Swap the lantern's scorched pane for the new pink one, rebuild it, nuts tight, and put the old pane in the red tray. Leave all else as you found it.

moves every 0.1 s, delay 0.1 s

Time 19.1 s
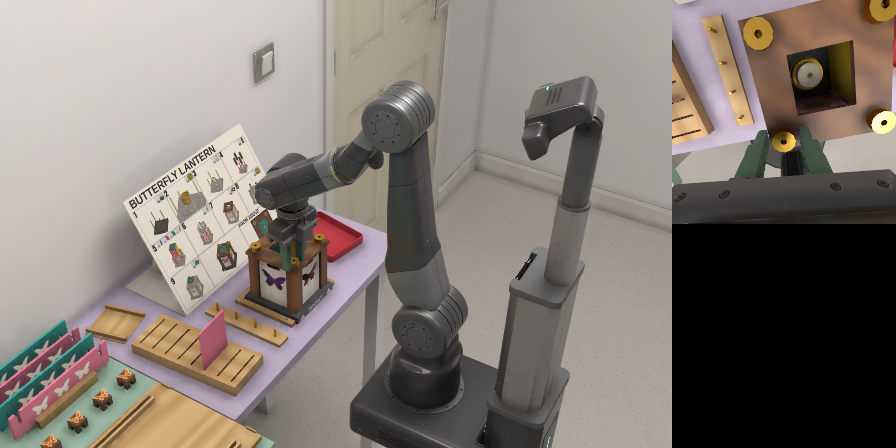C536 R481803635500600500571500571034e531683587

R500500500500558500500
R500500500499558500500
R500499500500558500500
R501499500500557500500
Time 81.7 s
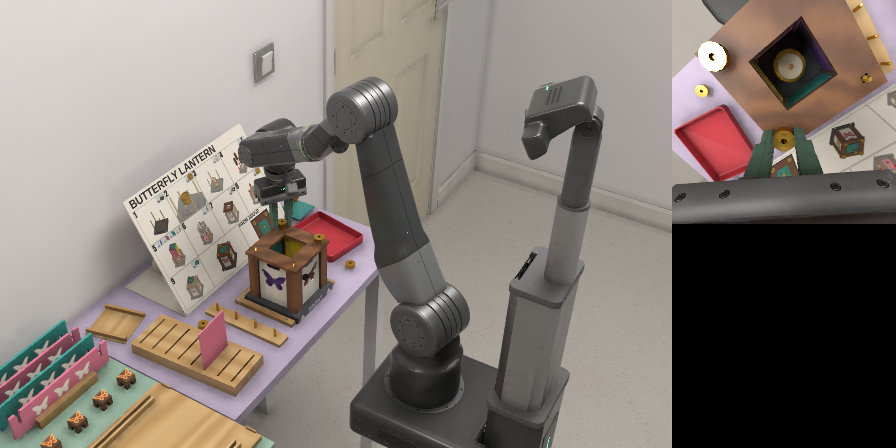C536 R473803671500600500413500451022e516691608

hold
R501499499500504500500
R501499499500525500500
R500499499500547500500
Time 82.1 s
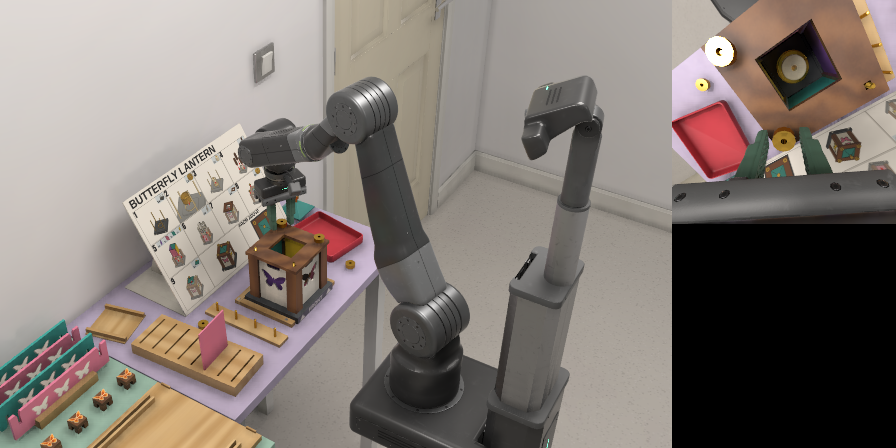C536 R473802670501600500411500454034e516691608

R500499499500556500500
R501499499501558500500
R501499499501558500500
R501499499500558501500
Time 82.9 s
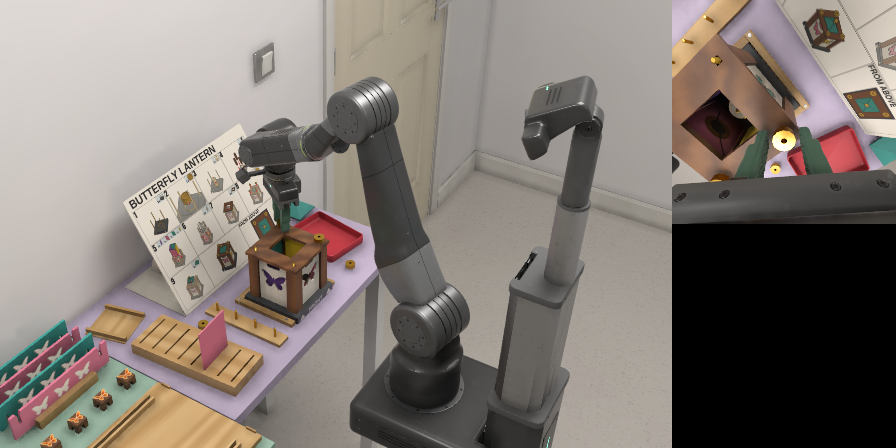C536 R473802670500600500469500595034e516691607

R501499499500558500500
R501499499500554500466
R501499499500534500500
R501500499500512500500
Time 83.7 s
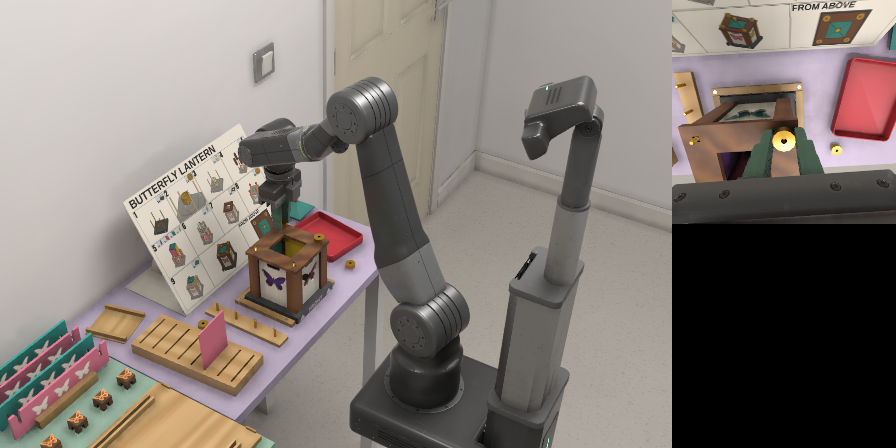C536 R473802671501600500546500589024e516691608

R501499499500444500500
R501499499500442500500
R501499499500442500500
R501499499500442500500
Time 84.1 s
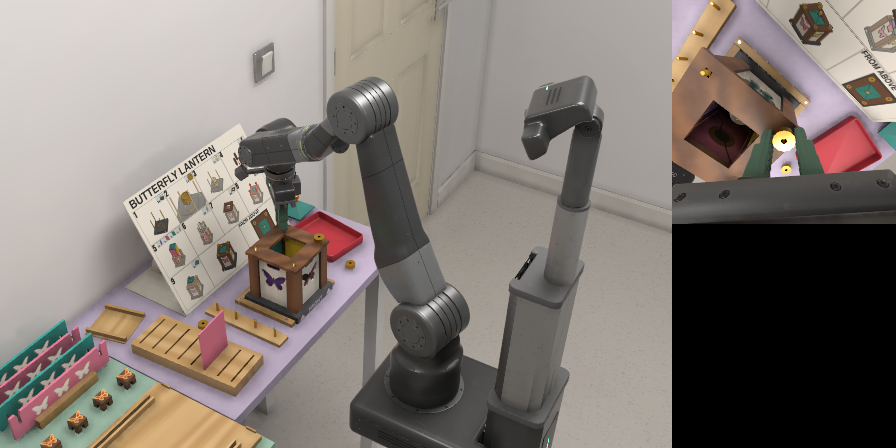C536 R473802670500600500463500593024e516691607

R501499499500442500500
R501499499500442500500
R501499499500441500500
R501499499500441500500
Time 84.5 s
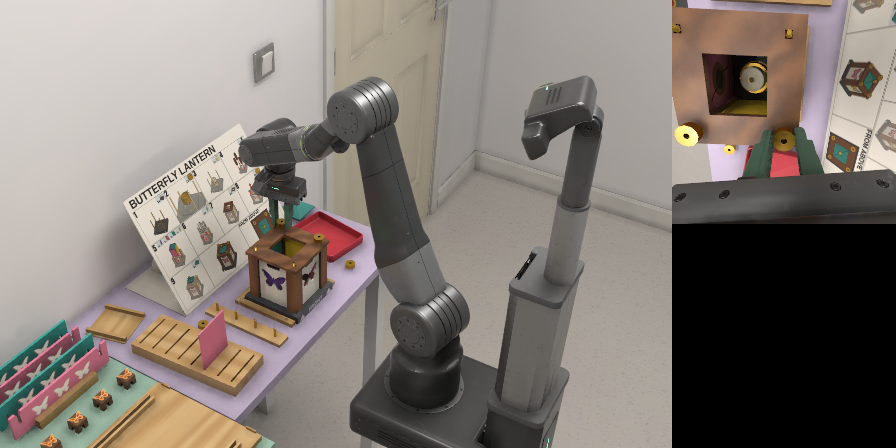C536 R473802670500600500405500530024e516691607

R500499499500442500500
R500499499501446500500
R501497499501467500500
R501495499500489500500
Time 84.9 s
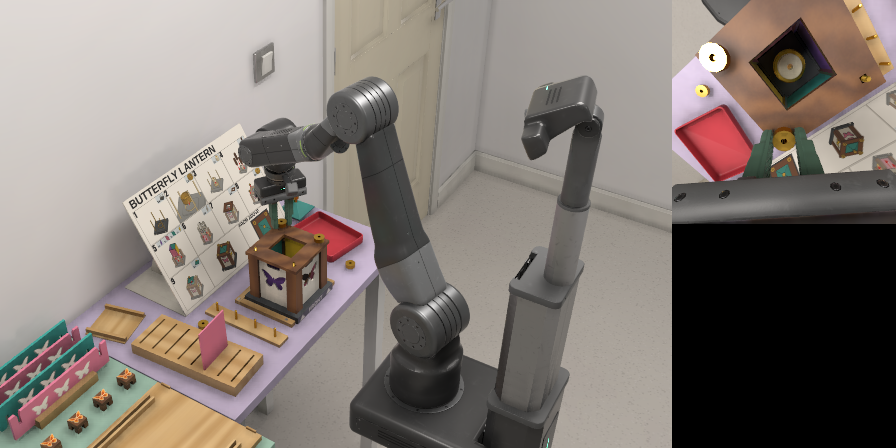C536 R473802670500600500413500451024e516691607

hold
R500498499
hold
hold
R501495500
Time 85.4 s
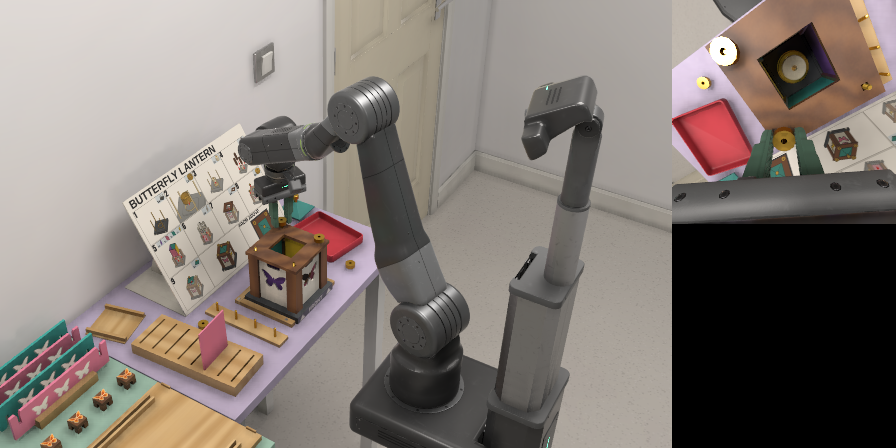C536 R473801670500600500415500447024e517691607

R503490501500503500500
R516485507500520500500
R530484514500539500500
R541495520500550500500
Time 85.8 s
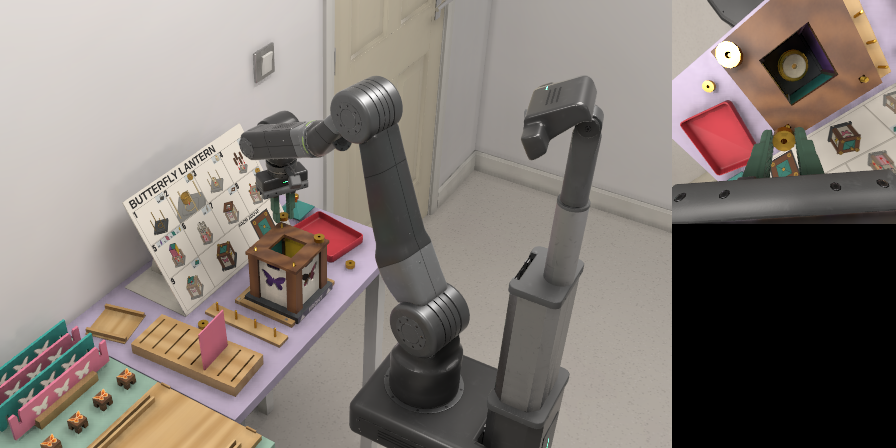C536 R475797672500600500409500459024e519690606

R547509523500553500500
R549519524500554500500
R548523523500555499500
R547526522500555499500
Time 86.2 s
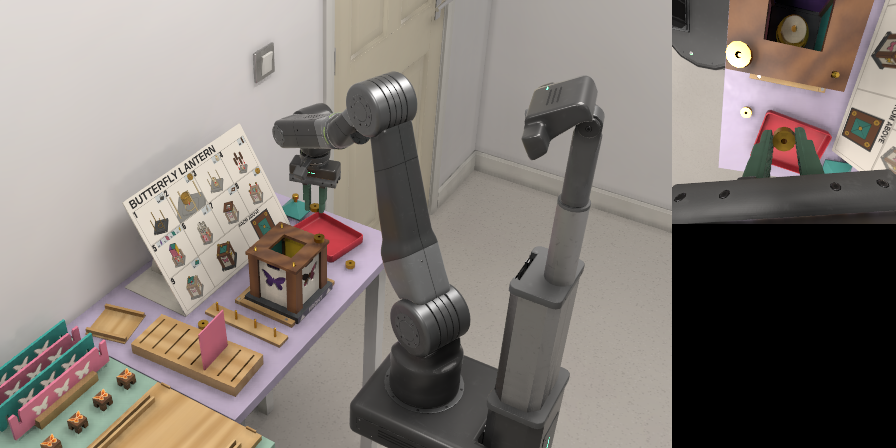C536 R495800682499600499407500537024e525690611

R545528522501554499500
R543530521501554499500
R542533520500555500500
R540537519500555500500
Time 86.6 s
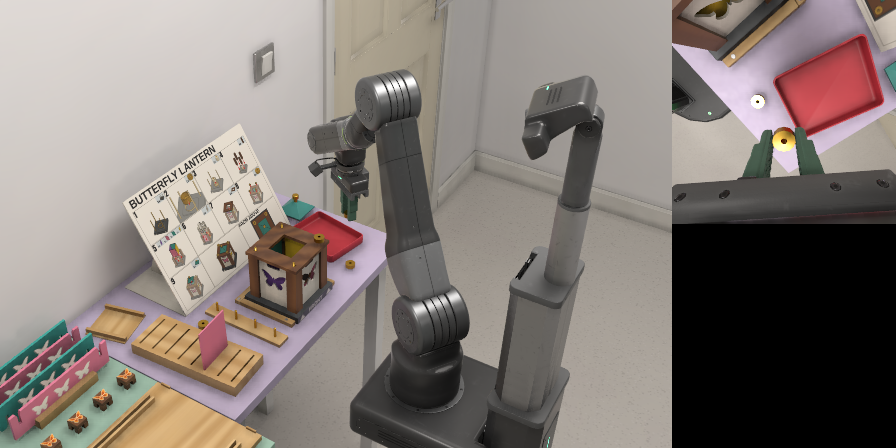C536 R514812693500600500465500594024e529694623

R536539517501553499500
R527539512501542499500
R518536507500530500500
R509526503500516500500
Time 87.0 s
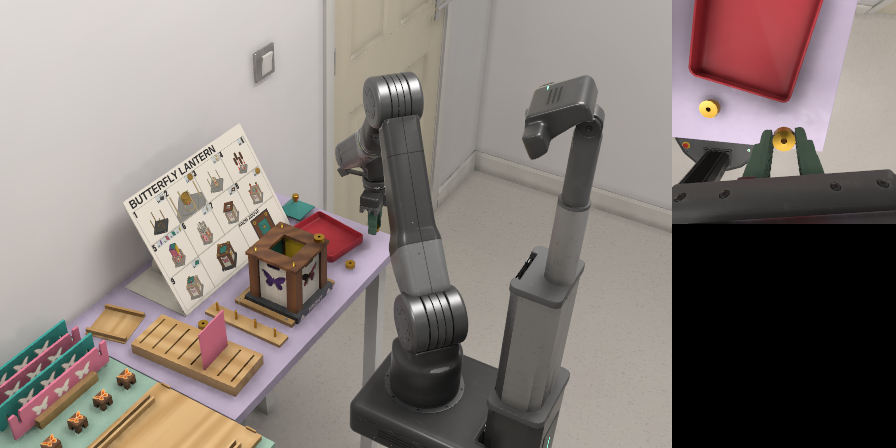C536 R530829701500600500540500592024e532702638

R503515501
R500510499
R500509498501500500516
R500505499
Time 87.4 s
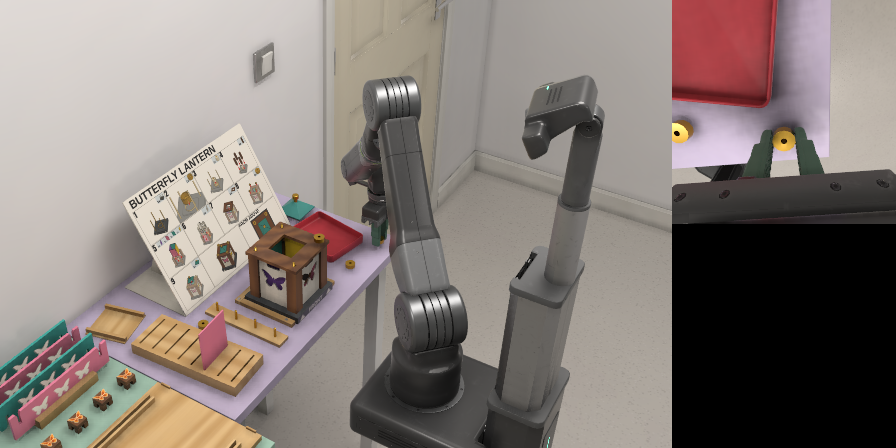C536 R532838702500600500553500585024e531707644

R500501499
hold
hold
hold
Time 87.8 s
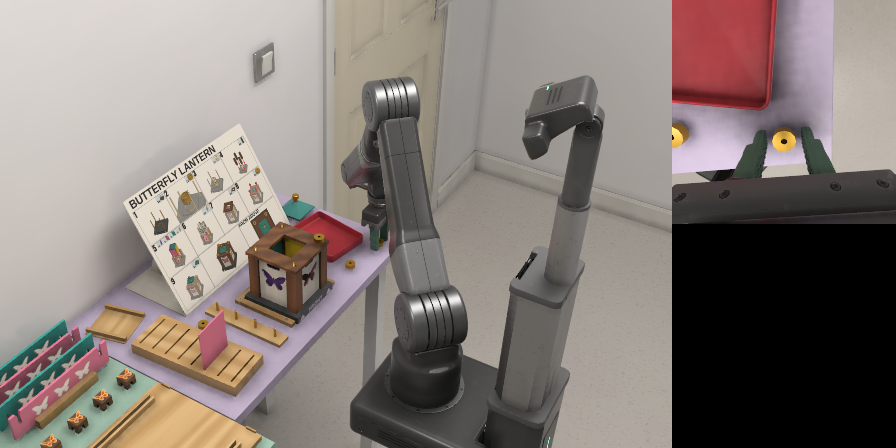C536 R532840702500600500553500585040e531708645

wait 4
R499499499
hold
hold
hold
R500490498
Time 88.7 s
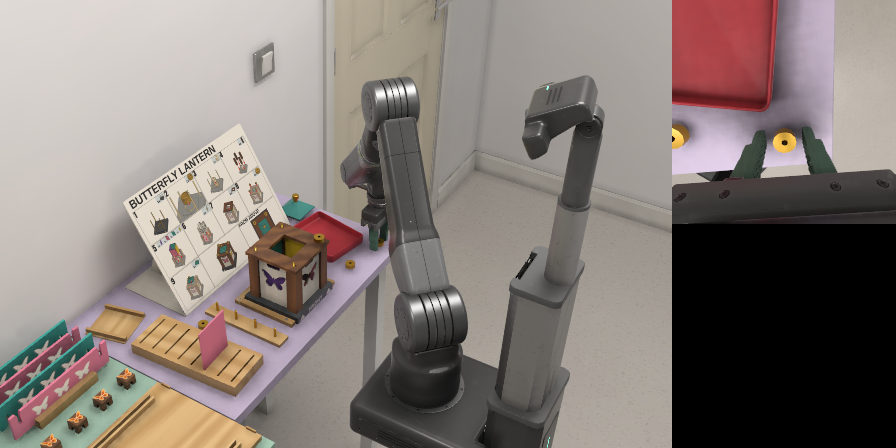C536 R532840702500600500553500585040e531708645

R500480498500503500500
R498469495500521500500
R495462492500541500500
R489458486500551500500
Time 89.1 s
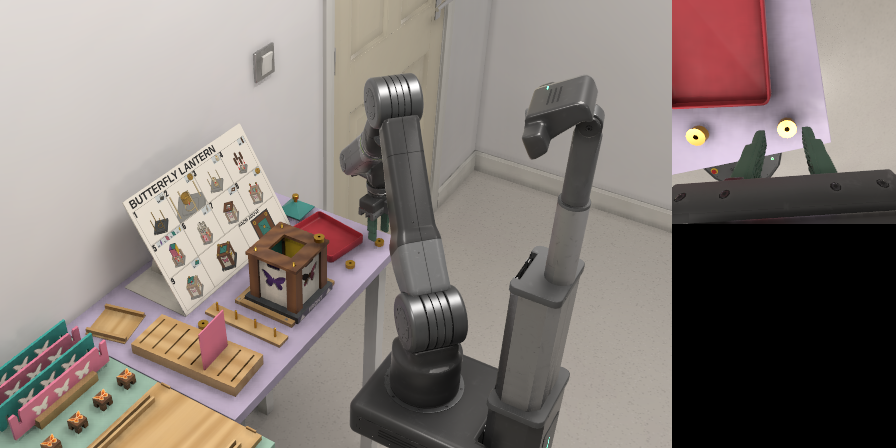C536 R531830701500600500571500571040e532703640

R485458481500555501500
R481461477500557501500
R479464474499557500500
R476467471499557500500
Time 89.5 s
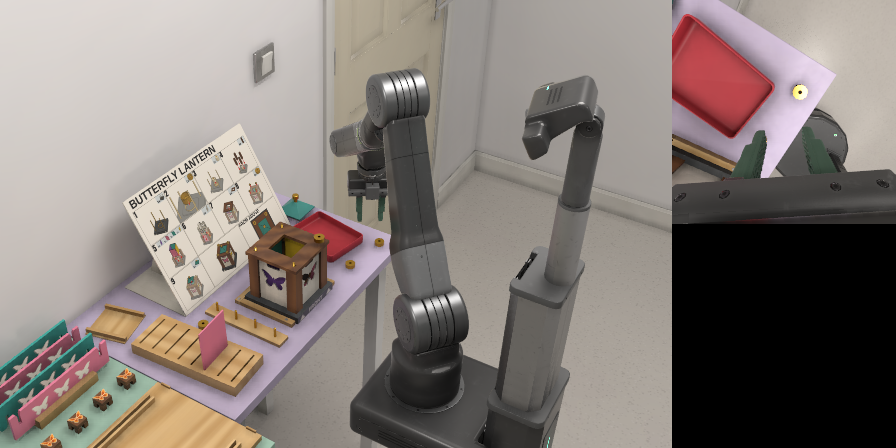C536 R524812692500600501600500494040e533694625

R475470469500557501500
R474473468500557501500
R473475467500556501500
R472479466499556501500
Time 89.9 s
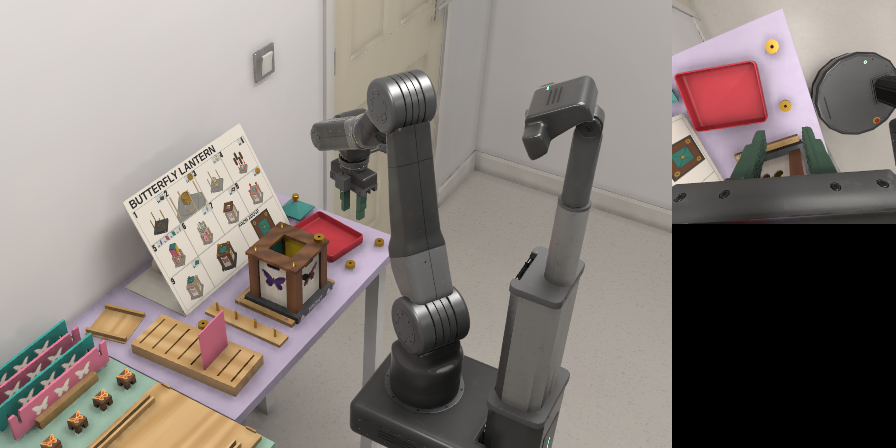C536 R513800679500600501560500420040e533687608

R472483466499555501500
R472489466500554500500
R472495466500553500500
R477506472499542501500
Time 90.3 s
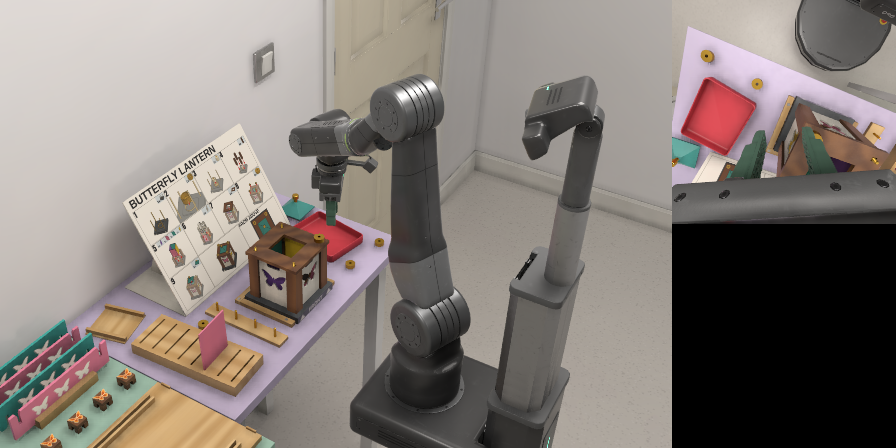C536 R501793664501600501482501402040e535683596

R485515482499527501500
R493514491500513500500
R498505497500504500500
R500500499
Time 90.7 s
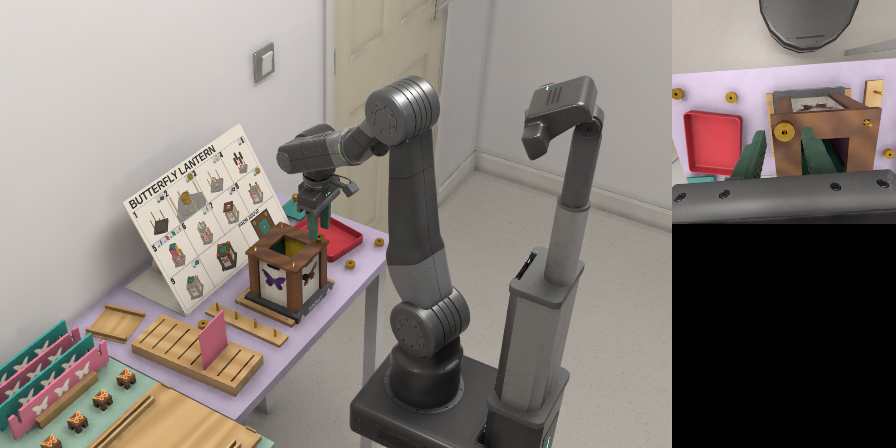C536 R495798657501600500449501414040e533683594

hold
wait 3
R501500500
hold
hold
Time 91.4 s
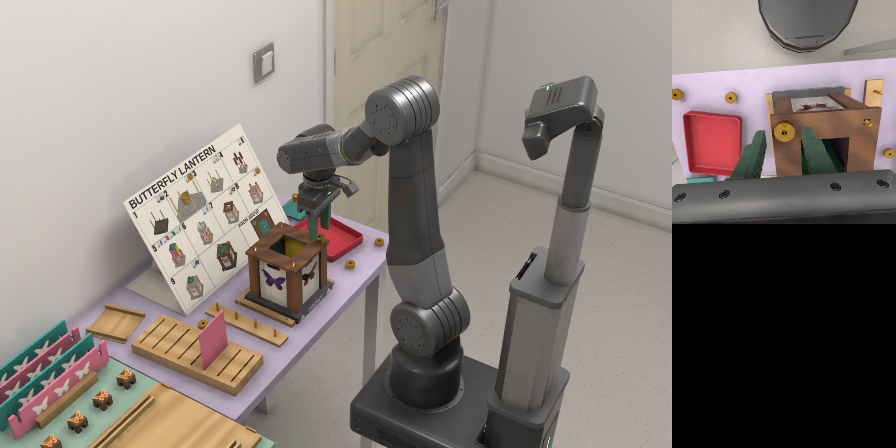C536 R495798657500600500449500414040e533683594

R500510499
R500518498500500501460
R500513499
hold
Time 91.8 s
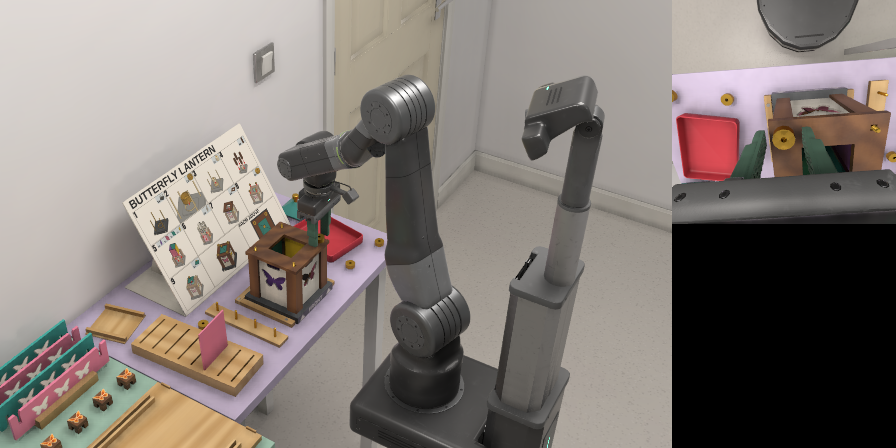C536 R495803657500600500449500414040e531684596

R500500499
hold
hold
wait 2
R500500499500476500500
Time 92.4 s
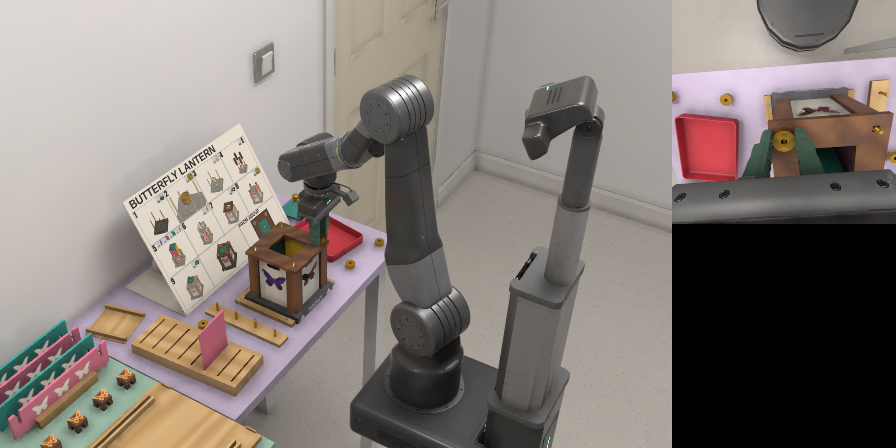C536 R495803657499600500449500414024e531684596

R500500499501451500500
R500500499501443500500
R500500499501442499500
R500500499501442499500
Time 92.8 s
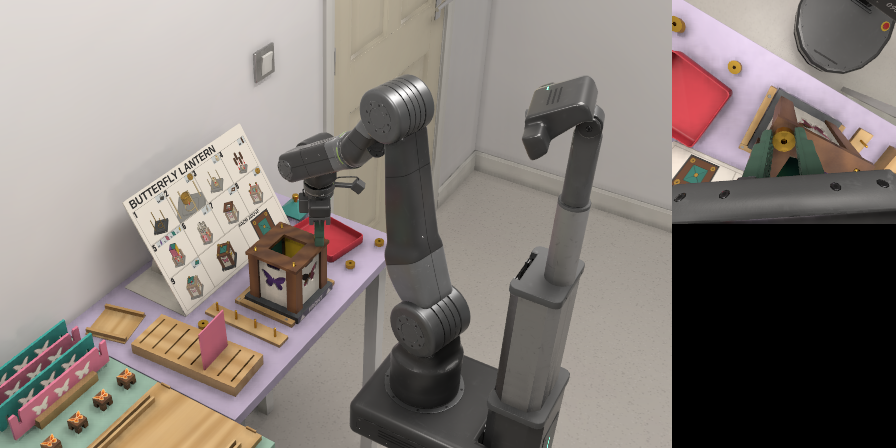C536 R495803657500600500515500401024e531684596

R500500499500442500500
R500500499500442500500
R500500499500442500500
R500500499500442500500
